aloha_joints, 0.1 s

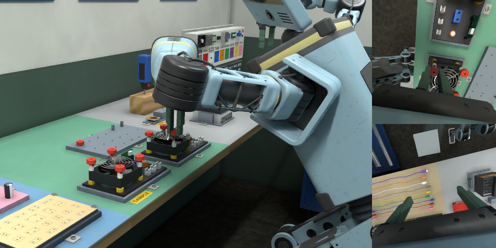R joints 45 126 3 102 128 -96 12, 376 -480 273, 0 0 -100, 0 100 0, 110. L joints 149 67 -102 133 -75 91 152, 381 278 98, 0 -1 -100, 100 -7 0, 19. Torso joints 297. Base. Camera -185 1335 470, 43 -86 -28, -89 -46 4
[2.598, 1.165, -1.785, 2.326, -1.317, 1.587, 2.648, 0.18, 0.784, 2.195, 0.061, 1.789, 2.233, -1.677, 0.212, 1.00, 0.297, 0.000, 0.000, 0.000]

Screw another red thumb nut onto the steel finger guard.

[2.595, 1.166, -1.786, 2.327, -1.320, 1.585, 2.648, 0.00, 0.784, 2.195, 0.061, 1.789, 2.233, -1.677, 0.212, 1.00, 0.297, 0.000, 0.000, 0.000]
